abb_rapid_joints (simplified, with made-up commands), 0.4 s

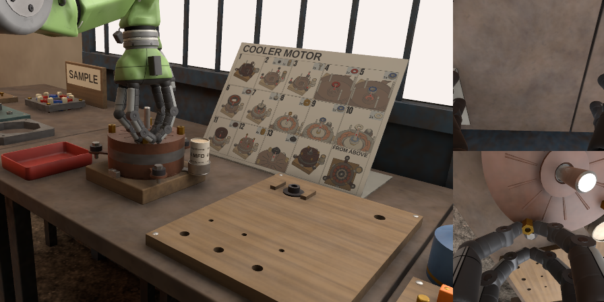R joints -39 -32 85 48 41 -134 83, 378 -6 100, 2 -17 -99, 100 7 1, 8, tips 18 -12 146, 18 11 146, -18 7 145, -18 -4 145. L joints 20 0 60 47 129 136 37, 522 357 125, 0 0 -100, -31 95 0, 126, tips 19 86 139, 18 -86 139, -18 -86 139, -18 86 139. Torso joints 733. Base. Camera 82 -681 307, 54 79 -30, 83 -55 6
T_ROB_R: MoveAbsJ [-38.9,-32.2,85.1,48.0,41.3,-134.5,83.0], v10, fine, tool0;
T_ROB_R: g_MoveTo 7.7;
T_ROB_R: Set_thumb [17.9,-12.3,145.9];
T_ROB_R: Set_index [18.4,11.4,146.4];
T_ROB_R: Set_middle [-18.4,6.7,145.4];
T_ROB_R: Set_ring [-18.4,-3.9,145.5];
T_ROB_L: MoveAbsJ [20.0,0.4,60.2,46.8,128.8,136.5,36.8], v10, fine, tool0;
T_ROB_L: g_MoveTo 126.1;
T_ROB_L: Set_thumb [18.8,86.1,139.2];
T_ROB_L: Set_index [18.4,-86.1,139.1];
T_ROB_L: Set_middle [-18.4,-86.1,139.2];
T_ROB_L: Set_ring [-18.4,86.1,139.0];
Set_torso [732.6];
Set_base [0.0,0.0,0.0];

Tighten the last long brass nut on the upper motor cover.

T_ROB_R: MoveAbsJ [-38.8,-32.0,85.9,47.2,42.1,-135.3,83.8], v10, fine, tool0;
T_ROB_R: g_MoveTo 10.3;
T_ROB_R: Set_thumb [18.1,-13.4,146.0];
T_ROB_R: Set_index [18.4,12.5,146.5];
T_ROB_R: Set_middle [-18.4,7.7,145.5];
T_ROB_R: Set_ring [-18.4,-5.0,145.5];
T_ROB_L: MoveAbsJ [20.0,0.4,60.1,46.8,128.9,136.5,36.8], v10, fine, tool0;
T_ROB_L: Set_thumb [18.8,86.7,138.9];
T_ROB_L: Set_index [18.4,-86.7,139.3];
T_ROB_L: Set_middle [-18.4,-85.4,139.7];
T_ROB_L: Set_ring [-18.4,86.5,139.1];
Set_base [0.1,0.1,0.0];
